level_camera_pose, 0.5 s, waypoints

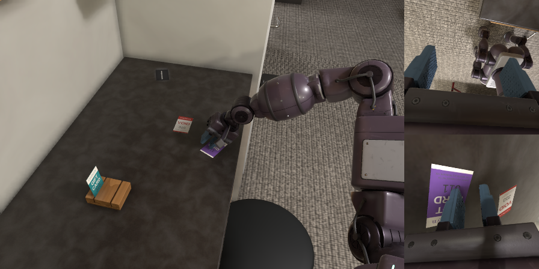R 44 746 781, -57 82 7, -81 -57 9, 25. L -17 667 -169, 0 100 0, 21 0 98, 94. Camera 770, 2 68 74, 100 -3 0
R511687445443582507419443509025 L496667208500600500521500598094

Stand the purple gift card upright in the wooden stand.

R522688448447583519423444529026 L496667208500600500520500598094
